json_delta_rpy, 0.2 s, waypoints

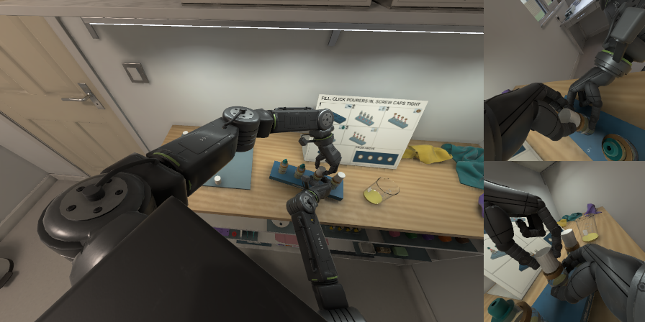R 580 -2 907, 80 40 -45, 45 -89 0, 29, tips 13 17 105, 19 59 105, 5 59 105, -8 36 47, -18 35 43. L 586 2 959, -1 0 -100, 21 98 0, 20, tips 13 -22 104, 20 -54 106, 5 -54 106, -8 -35 47, -18 -35 43. Base. Head 36 52. Camera 115 44 1476, 49 36 -79, 59 -81 0

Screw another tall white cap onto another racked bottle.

{"right": {"position": {"x": -0.7, "y": -0.2, "z": -0.3}, "grip": 0.17, "thumb": {"thumb_x": 1.7, "thumb_y": 29.6, "thumb_z": -10.1}, "index": {"index_x": -1.5, "index_y": -15.9, "index_z": -4.9}, "middle": {"middle_x": -1.1, "middle_y": -13.6, "middle_z": -5.3}, "ring": {"ring_x": -0.1, "ring_y": -0.7, "ring_z": -0.4}, "little": {"little_x": 0.5, "little_y": -0.8, "little_z": 0.6}}, "left": {"position": {"x": 0.3, "y": 0.5, "z": 0.0}, "rotation": {"roll": 0.2, "pitch": -0.4, "yaw": 11.0}, "grip": 0.25, "thumb": {"thumb_x": 0.0, "thumb_y": 1.0, "thumb_z": 0.0}, "index": {"index_x": 0.0, "index_y": -0.9, "index_z": 0.0}, "middle": {"middle_x": 0.0, "middle_y": -1.0, "middle_z": 0.0}, "ring": {"ring_x": 0.0, "ring_y": 1.0, "ring_z": 1.0}, "little": {"little_x": 0.0, "little_y": 1.0, "little_z": 1.0}}}
